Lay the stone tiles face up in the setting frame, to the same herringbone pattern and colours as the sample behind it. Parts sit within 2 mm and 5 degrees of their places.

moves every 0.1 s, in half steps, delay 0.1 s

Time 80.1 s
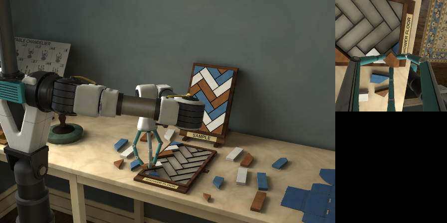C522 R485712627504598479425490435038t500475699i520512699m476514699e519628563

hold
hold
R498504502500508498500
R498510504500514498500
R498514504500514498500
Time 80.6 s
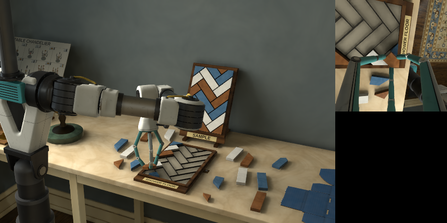C522 R486713627505598479423490436038t500475699i520513699m476515699e519628563

R496514502
R496514500
R496514500
R498510500
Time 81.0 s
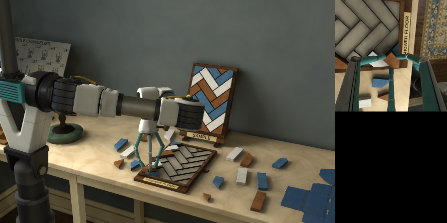C522 R485715627504598478420490441038t500475699i520513699m476515699e519629564

hold
hold
hold
Rt500506499i491497498m509495498
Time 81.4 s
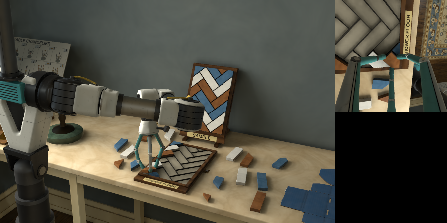C522 R485717627504598478420490441038t500476698i521513699m477515699e519629564

R496498498t500499500i500500501m500500501
Ri501500500m499500500
R496498498t500499500i501501499m498501500
R496496500t500499500i501501499
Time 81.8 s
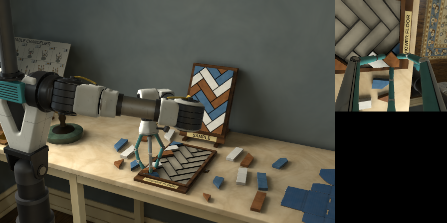C522 R485717627504598478420490441041t500474699i523513700m476515699e519629564

R498494500t500498500i501502500m497502500
R498486500t500491500i508505500m491505500
R496480500t500489500i510506500m491504500
R492472503502496500500i508504500
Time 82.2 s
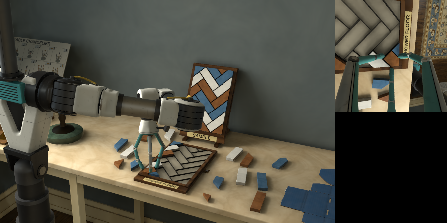C522 R486716627504598478420490441055t500467699i528517699m470519699e519629564

R485470511504488502500t500496501
R466478532511464509500e501490510
R442492552519440513500
R425510569523422516500
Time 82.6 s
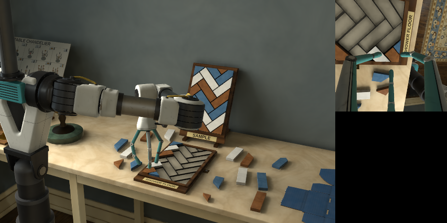C522 R482712631504598483427491432065t500461700i533520699m466520699e519628565

R421526572525418514500
R431530561523430510500
R449526544518448507500
R470516526512470505500
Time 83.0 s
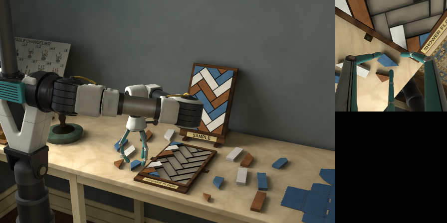C522 R471716643501600497463497407065t500461700i533520699m466520699e518631572

R485508511506486502500
hold
hold
hold
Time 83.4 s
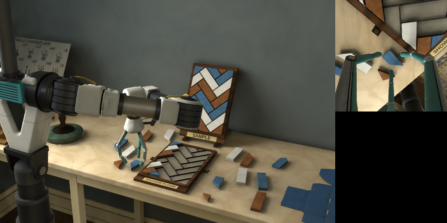C522 R468718645500600500472500404065t500461700i533520699m466520699e518632574

R498510500t500506500i496497501m504497501
R498520502t500512500i491494501m509494501
R498520500t500513499i490494500m510494500
R498512500t500508500i489494500m511494500
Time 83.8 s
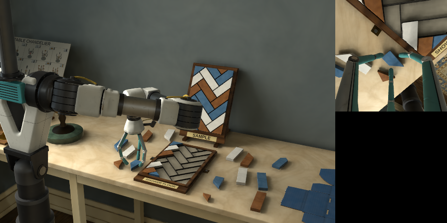C522 R468720646500600500472500404049t500470700i527515700m472516700e518633574

Rt500497500i490494500m511494500
Rt500504498i496498498m505496498
Rt500511497i492496496m510494496
Rt500516496i484492493m517491493
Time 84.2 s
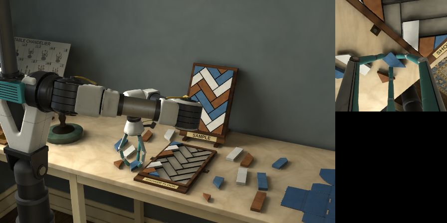C522 R468721646500600500472500404040t500472699i522511699m476513700e518633574

Rt500513497m518490494
Ri484491495m518489494
Ri484492495
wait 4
R496496500
R496490500i483493495m518490494
R498482500
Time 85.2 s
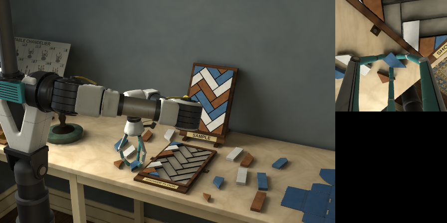C522 R468721646500600500472500404038t500474699i521511699m477514699e518633574

R504460500500504500500
R518442503500512500500i483493495m517490495
R553438512500532500500
R589450522500552500500
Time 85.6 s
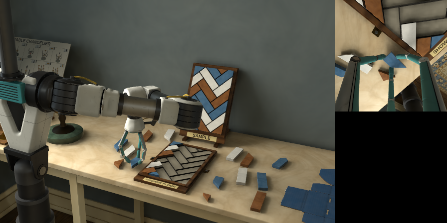C522 R469716646500600500470500405038t500475699i521512699m477514699e518631573

R616476528498570500500e504478468
R624498529500574500500
R605510524500564498500
R575512515500546498500i483494495m518491494
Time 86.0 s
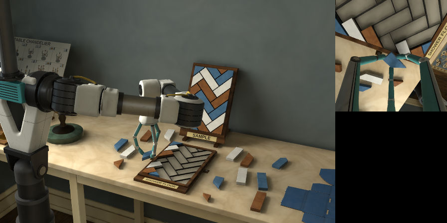C522 R486711650499600500440500420038t500475699i521512699m476514699e519628568

R541508509500526498500
hold
hold
hold
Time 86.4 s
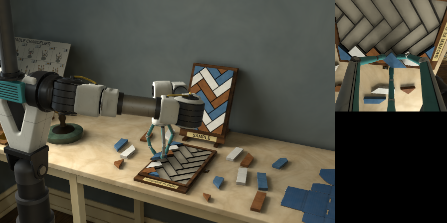C522 R497713652500600500425500434038t500475699i520513699m476515699e519628567

hold
R500502500502506500500
R504508500502510500500
R504514500502510502500
R500516500
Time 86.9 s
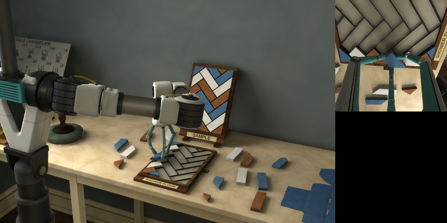C522 R497714652500600501423500436038t500475699i520513699m476515699e519628567

R498516500m519492494
R496514500
R498508498
hold
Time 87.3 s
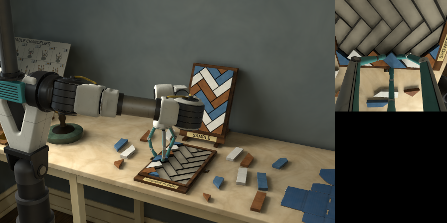C522 R497717652499600501421500438038t500476698i521513699m477515699e519629567

hold
hold
Rt500508498i487496497m514493496
Rt500503499i496498499m505498499
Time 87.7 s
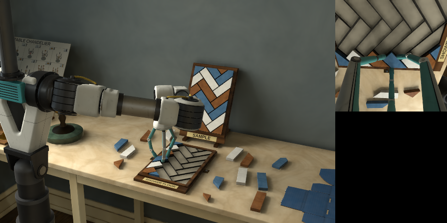C522 R497718652499600501421500438038t500476698i521513699m477516699e519629566

R496496500t500499500i501500500m499500500
Rt500499500i501500500m499501500
R496496500t500498500i501501500m499501500
R498494500t500498500i501501500m498501500
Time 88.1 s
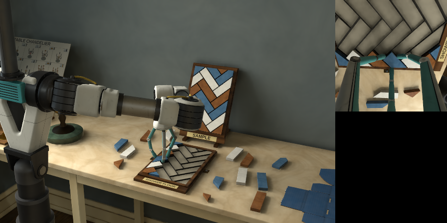C522 R497718652499600501421500439042t500474699i523514699m475517699e519629566

R498486500t500494500i505503500m495502500
R498478500t500488501i511506500m491504500
R496466504500496500500t500486501i513507500m489505500
R491460513500486500500m493503500
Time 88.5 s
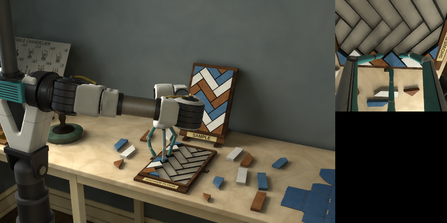C522 R498716652499600501421500438061t500464699i531518699m468520699e519629566

R483466539500460498500
R475480564500434498500
R470492584500414498500
R465496592500404498500e487504591
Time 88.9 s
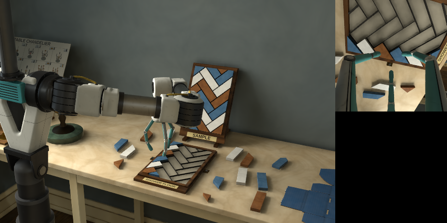C522 R495711659499600501439500421073t500457700i537522699m463522699e519629572

R465496594500400498500
R465496596502400498500
R465498596502400498500
R465498596502400498500
